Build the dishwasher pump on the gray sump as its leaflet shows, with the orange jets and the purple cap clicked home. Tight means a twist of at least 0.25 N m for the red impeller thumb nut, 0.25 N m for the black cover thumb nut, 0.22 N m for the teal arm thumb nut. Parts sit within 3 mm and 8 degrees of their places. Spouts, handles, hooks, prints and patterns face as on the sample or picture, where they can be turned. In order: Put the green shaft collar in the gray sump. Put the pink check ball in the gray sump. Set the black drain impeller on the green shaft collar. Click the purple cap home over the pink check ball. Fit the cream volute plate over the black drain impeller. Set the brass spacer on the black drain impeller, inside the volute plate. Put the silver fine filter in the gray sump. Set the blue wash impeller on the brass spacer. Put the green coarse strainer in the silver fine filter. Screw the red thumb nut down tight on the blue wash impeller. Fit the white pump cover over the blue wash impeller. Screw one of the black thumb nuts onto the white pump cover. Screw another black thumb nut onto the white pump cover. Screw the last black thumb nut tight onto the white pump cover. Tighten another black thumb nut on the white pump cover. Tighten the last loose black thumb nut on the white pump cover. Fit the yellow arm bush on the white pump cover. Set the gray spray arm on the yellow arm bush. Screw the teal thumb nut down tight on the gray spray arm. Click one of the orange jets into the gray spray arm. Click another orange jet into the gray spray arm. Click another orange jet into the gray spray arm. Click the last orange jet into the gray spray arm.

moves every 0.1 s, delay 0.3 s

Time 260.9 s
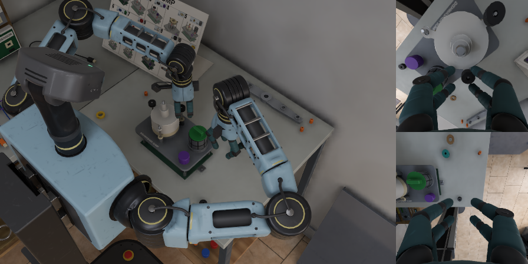C553 R514739419500600500572500431030t518477631i519523631m481523631r481477631e540704349 L485762470500600500492500600029t520526631i519480631m481479631r481521631e414689490

L494500524t499492499
L482499512t500499500
L474499505r500501500
L472499502t501502500
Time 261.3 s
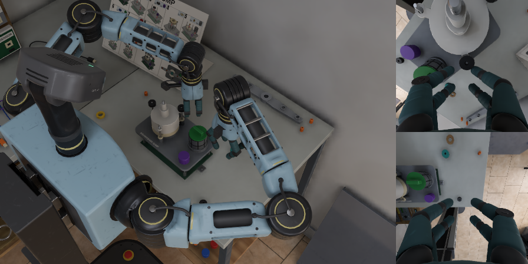C553 R515739418500600500572500431030t518477631i519523631m481523631r481477631e540704349 L491762474500600500492500600025t518520631i519479631m481479631r481521631e416690489

L479500487i500506499
L490500471i500510498
L505500474i500509498
L516500487i500502499
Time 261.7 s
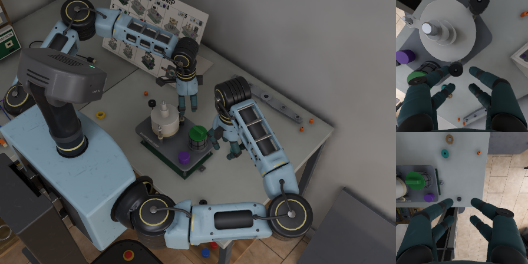C553 R515739418500600500572500431030t518477631i519523631m481523631r481477631e540704349 L484762475500600500492500600033t518521631i519471632m481479631r481521631e410689491

L522500495
L525500497
L519500511t498494499i500499501
L509500526t499491498
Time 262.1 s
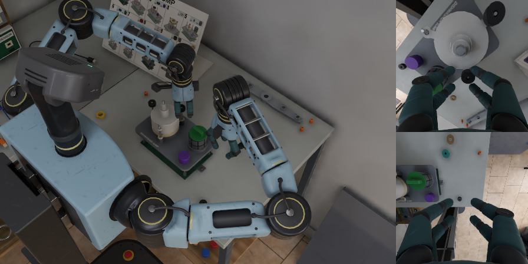C553 R514739419500600500572500431030t518477631i519523631m481523631r481477631e540704349 L485762470500600500492500600029t520525632i519480630m481479631r481522631e414688490

L494499524t499492498
L482499512t500499500
L474499504
L472500502t500502501i500502499
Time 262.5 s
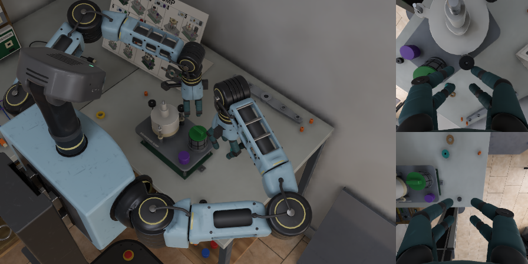C553 R515739418500600500572500431030t518477631i519523631m481523631r481477631e540704349 L491762474500600500492500600025t518520631i519479631m481479631r481522631e416690489

L479500487i500506498
L490501472i500510498
L504500474
L515500487i500502500
